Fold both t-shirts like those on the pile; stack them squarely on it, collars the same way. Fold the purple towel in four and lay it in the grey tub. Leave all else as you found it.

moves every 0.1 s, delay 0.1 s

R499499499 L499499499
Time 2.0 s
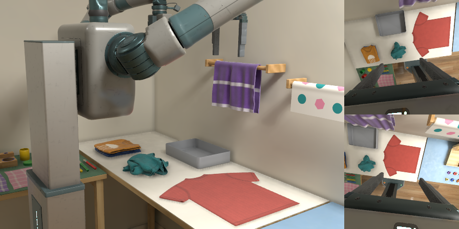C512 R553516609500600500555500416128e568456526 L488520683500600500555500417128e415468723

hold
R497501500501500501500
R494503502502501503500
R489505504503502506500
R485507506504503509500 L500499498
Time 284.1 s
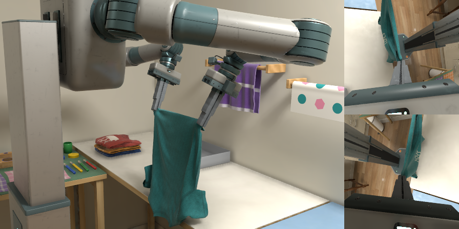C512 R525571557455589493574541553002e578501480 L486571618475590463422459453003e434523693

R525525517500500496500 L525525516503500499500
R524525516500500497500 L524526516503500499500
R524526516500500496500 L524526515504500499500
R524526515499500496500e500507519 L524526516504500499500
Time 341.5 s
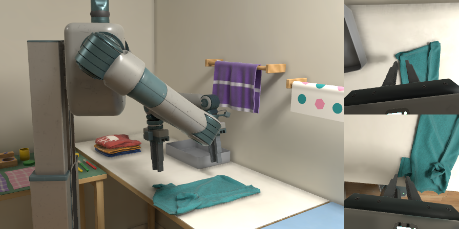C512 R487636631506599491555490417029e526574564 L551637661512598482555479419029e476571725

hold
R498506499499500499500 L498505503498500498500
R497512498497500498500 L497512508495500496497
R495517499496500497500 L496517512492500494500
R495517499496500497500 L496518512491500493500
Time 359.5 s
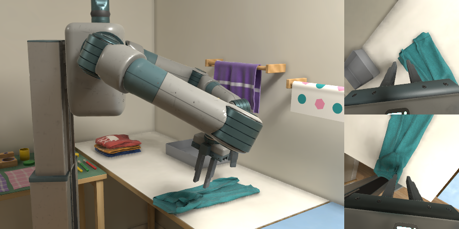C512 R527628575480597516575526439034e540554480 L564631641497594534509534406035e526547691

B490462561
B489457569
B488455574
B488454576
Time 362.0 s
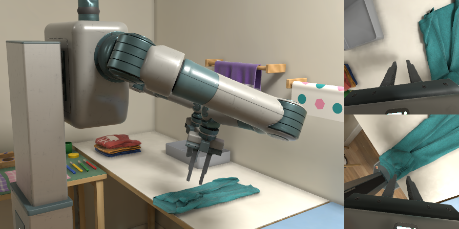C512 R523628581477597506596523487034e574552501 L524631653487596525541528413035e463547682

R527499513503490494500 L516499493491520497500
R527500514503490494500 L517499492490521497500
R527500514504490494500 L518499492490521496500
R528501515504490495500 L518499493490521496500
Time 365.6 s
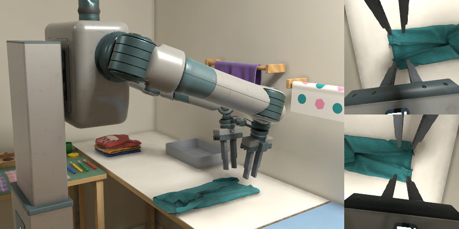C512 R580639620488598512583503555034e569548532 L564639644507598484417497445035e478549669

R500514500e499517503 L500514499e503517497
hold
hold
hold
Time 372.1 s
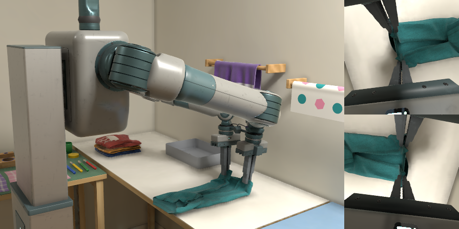C512 R577643619492600505584504554007e568551536 L559644643501600491417495445005e479555669

R483472489506500494500 L483472489504500492500e481485522
R482473489506500494500 L482474488503500492500
R484477490505500495500 L484478489502500494500
R487483492503500496500 L486483492502500496500
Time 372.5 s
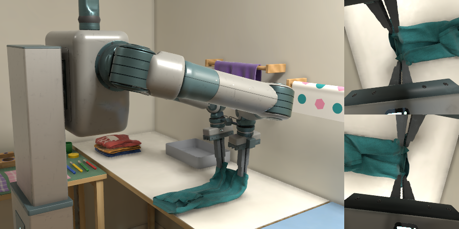C512 R571634615500599512584493555006e574544526 L553634639511599495417507445005e471549678

R493490495502500498500 L492490495
L496495497501500499500
hold
hold
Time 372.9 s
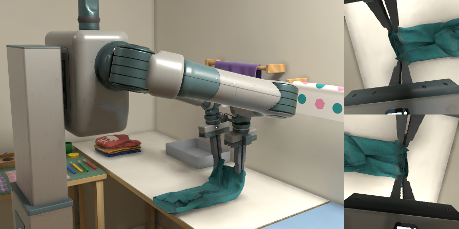C512 R569631614503599515583489554006e576542522 L550631638513599497417510445005e468548681

hold
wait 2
L500500500
R500499499 L500500501
hold
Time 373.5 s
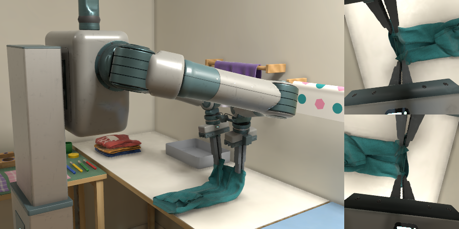C512 R569631614503599515583490554006e576542522 L551631638514599497417510445005e468548681

L500499500
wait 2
L499499499
hold
R497497498500500499500 L497497498501500499500
R494493496501500498500 L494493496501500498500
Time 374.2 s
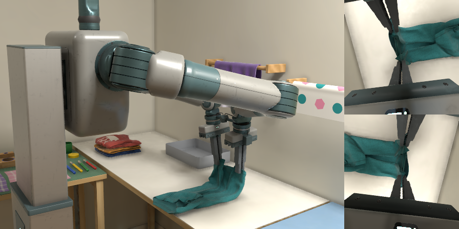C512 R569631614503599515583490554006e576542522 L551631638514599497417510445005e468548681

R489488493503499496500 L489488493502500496500
R485484490504499495500 L485483489503500494500
R481482487505499494500 L481481487504500493500
R479481486505500494500 L479481485504500492500
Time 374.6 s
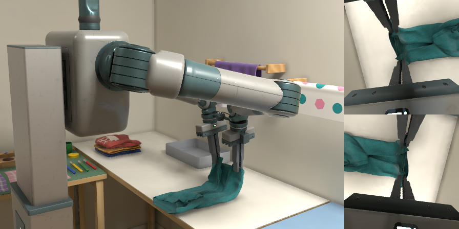C512 R566628612506598517582485555006e577541519 L548628636518598499417514445005e466547683

R477483485505500493500 L477483485504500492500
R476486485505500493500 L476485484504501492500
R475488484505500493500e502499491 L475488483504501492500
R474490483506500493500e502500491 L474490483504501492500e490501505
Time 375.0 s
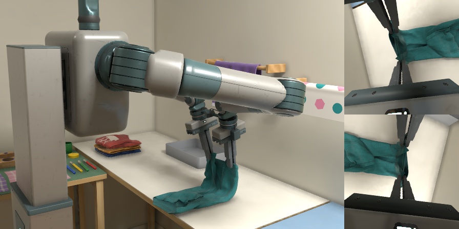C512 R559622607515596524581475553006e578539514 L541622631527596504419525447005e461546686

R474491483506499493500 L474492482504500492500
R474493482505499493500 L474493483505500492500
R474495482505499493500 L474494482505500492500
R474496482505500493500 L473496482505500492500
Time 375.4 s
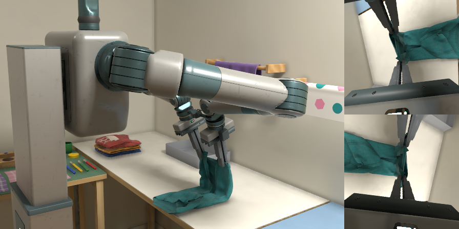C512 R550619601523593530578464552006e579540511 L532619625537592509422536449005e457547687

R474498482506500493500 L473498482504500492500
R473501482505500493500 L474500482505500492500
R473503483505500492500 L474503482505500492500
R473505483505500492500 L474505482505500492500
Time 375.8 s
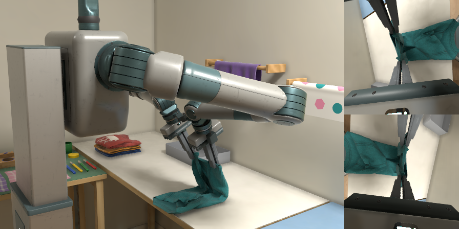C512 R541618595530588537574454549006e578545510 L523618619546588513426546451005e456553686

R474506483505500492500 L474507483505500493500
R474508483505500492500e489526510 L474508484506500493500e503527487
R475509484505500492495 L475509483506500492500e504527484
R476511484505500492500 L476511483505500492500
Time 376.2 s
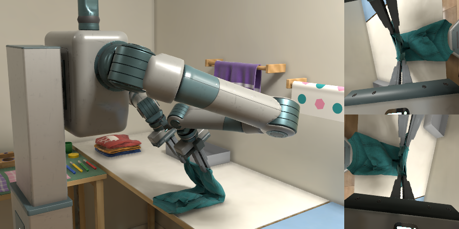C512 R532620590538582542569444546006e574554513 L514620613554582519431556454005e456562682

R476512484505500493500 L477513483505500493500
R476513484504500493500 L482511487504500495500
R480511487503500495500 L489507492
R488507492
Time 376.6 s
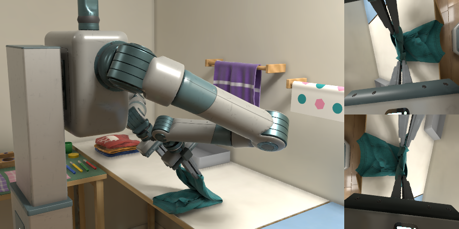C512 R524625584545576547564436543005e569566517 L506625608561576523436564458005e456573676

R495503496501500499500
R499500499
hold
hold
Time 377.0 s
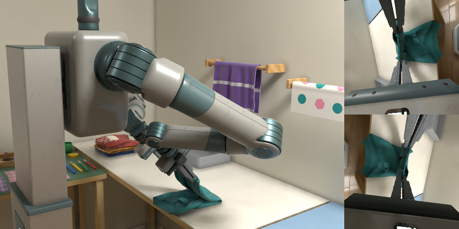C512 R521627582547574548562434541005e566570518 L505626607561576524436565458005e456574675

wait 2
R499500499e500496501 L499500499e499498500
Re499494500 Le497495500
Re498491498 Le495492500
Re497489496 Le493489500
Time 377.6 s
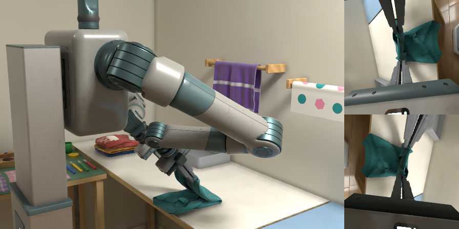C512 R521627582547574548562433541005e566569518 L505626607561576524436565458005e456574675

Re497487494 L499500500e493486500
Re496486494 L499500500500500499500e492484499
Re496485494 Le492483499
Re496484494 Le492483498
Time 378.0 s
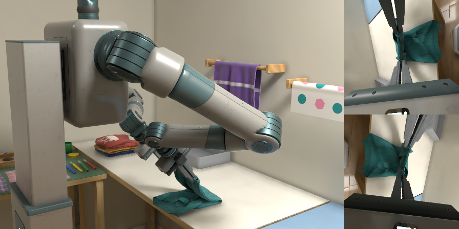C512 R521627582547574548562433541005e565566517 L505626607561575524437565458005e454570675

Re496484495 L499499499e493483498
Re495484495 Le494483498
Re496485496 Le494484498
Re496486497 Le495486498
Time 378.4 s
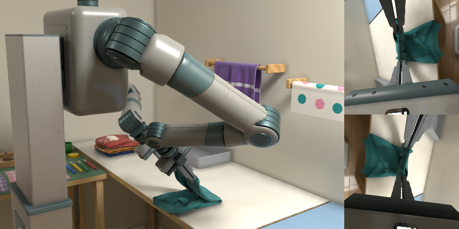C512 R521627582547574548562433541005e563560515 L505626607562575524437565458005e451564674

Re497489497 Le496488498
R499498500 L500498499
Re499495499 Le499494499
hold
